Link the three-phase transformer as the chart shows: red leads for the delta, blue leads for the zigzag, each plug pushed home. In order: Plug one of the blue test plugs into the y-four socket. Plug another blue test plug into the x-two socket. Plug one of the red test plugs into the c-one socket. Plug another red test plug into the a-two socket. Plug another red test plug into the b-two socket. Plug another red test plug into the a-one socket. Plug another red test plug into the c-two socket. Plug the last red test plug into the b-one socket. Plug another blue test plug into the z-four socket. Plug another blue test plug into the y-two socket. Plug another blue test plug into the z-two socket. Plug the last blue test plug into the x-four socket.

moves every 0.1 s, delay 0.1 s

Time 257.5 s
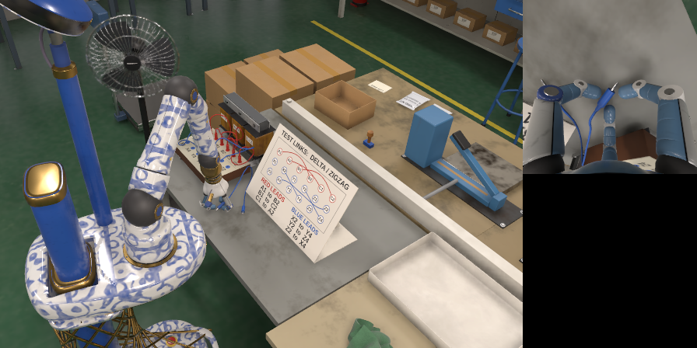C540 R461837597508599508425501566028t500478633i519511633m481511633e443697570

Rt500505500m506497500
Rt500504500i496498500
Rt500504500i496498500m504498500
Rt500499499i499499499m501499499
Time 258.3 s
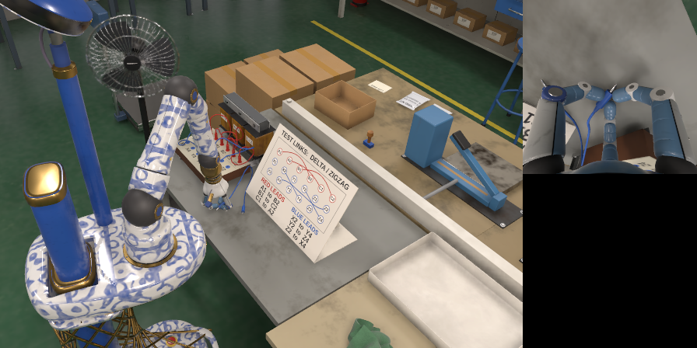C540 R461837597508599508425501566011t500484632i511506631m490506630e443697570

hold
Rt500503499
Rm501497499
hold
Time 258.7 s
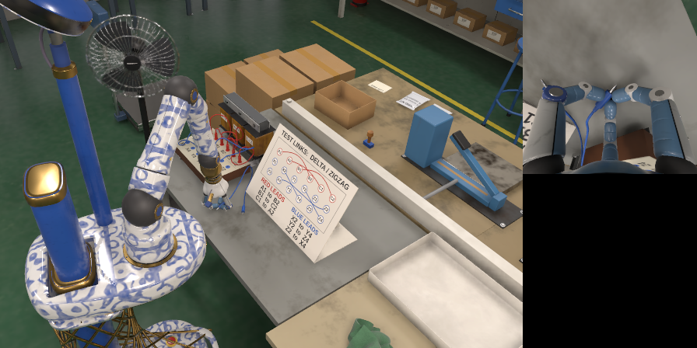C540 R461837597508599508425501566010t500484632i510506631m490506631e443697570

R500498500t500503498i498497499
R500496500m502497498
R500491499
R500485500t500504498i498497498m502496498
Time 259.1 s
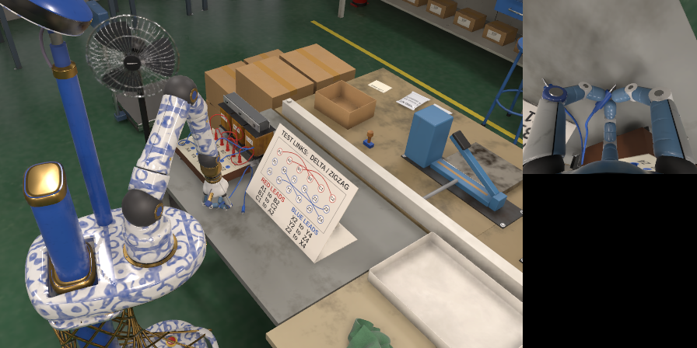C540 R461835597508599508425501566010t500484632i510506632m490506631e443696569

R499477501500498500500
R497472503499495500500
R494469508497488501500m502496497e489482483
R490469515496480501500i498497498e491485486
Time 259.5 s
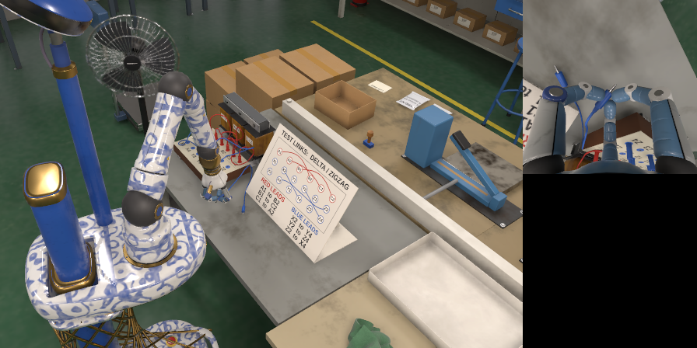C540 R460825599508599508419502559010t500484632i510506632m490506631e439689562

R484474522495471501500
R482482526494465502500t500505497
R482492525494465502500
R484499523495469502500
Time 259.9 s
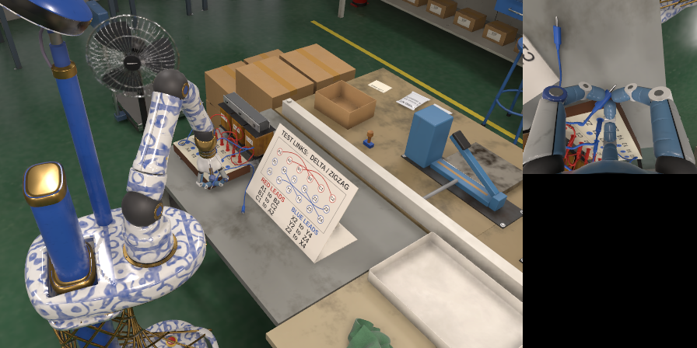C540 R453817608503600502401502517010t500484632i510506632m490506631e439687561

R488506516497477502500
R492510510499485502500
R497511505
R499508502500498501500
